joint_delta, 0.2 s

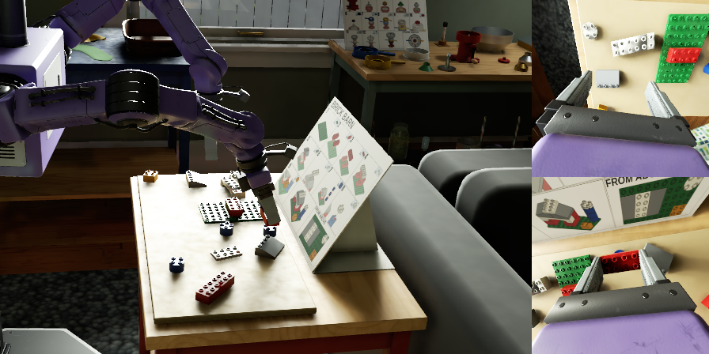R joints 110 23 52 85 79 57 37, 624 -114 77, 35 5 -93, 15 -99 1, 62. L joints 134 26 38 107 105 63 36, 491 141 127, 7 -1 -100, -3 -100 1, 94. Torso joints 656. Base. Camera 444 -1608 837, 10 91 -41, 99 -8 7

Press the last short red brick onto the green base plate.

R474387529447494520557488 L534534461515526537622500 B500500500
